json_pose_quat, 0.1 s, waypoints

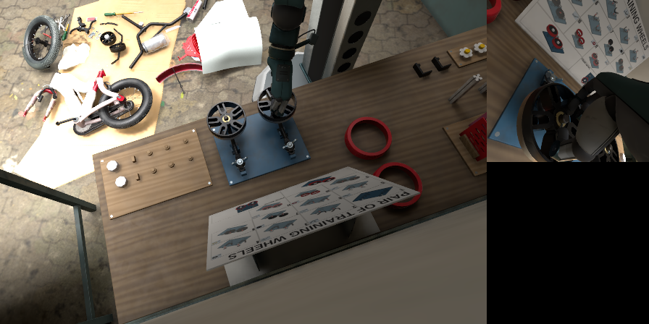R 347 408 100, 22 -7 -97, 31 95 0, 19, tips 16 22 108, 17 69 108, 6 43 74. Base. Camera 522 808 825, -5 -35 -94, -94 33 -7
{"arm": {"position": [0.347, 0.408, 0.100], "rotation": [0.117, 0.153, 0.981, -0.020], "gripper": 0.019, "thumb": [0.016, 0.022, 0.108], "index": [0.017, 0.069, 0.108], "middle": [0.006, 0.043, 0.074]}, "base": [0.000, 0.000, 0.000]}

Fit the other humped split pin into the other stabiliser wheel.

{"arm": {"position": [0.349, 0.414, 0.099], "rotation": [0.117, 0.154, 0.981, -0.018], "gripper": 0.016, "thumb": [0.018, 0.025, 0.106], "index": [0.017, 0.070, 0.108], "middle": [0.006, 0.044, 0.074]}}
